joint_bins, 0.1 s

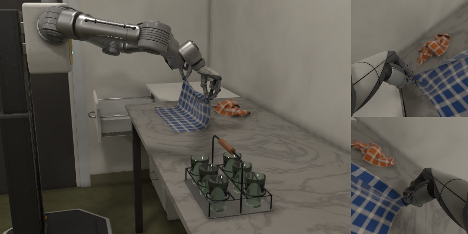R joints 71 52 -86 103 41 -61 83, 720 -167 947, -1 0 -100, 100 0 -1, 0, tips 17 40 135, 26 54 136, 6 53 135, -11 46 60. L joints 49 51 -51 104 39 -74 59, 719 241 970, -1 0 -100, -100 0 1, 0, tips 17 -43 135, 26 -53 135, 8 -52 136, -11 -47 61. Torso joints 772. Base. Camera 140 -1779 1319, 24 93 -26, 97 -25 0

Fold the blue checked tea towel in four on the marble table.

127 126 128 125 128 129 127 0 128 128 128 128 128 128 128 128 128 128 128 128 128 126 127 125 127 130 127 0 128 128 128 128 128 128 128 128 128 128 128 128 128 128 128 128
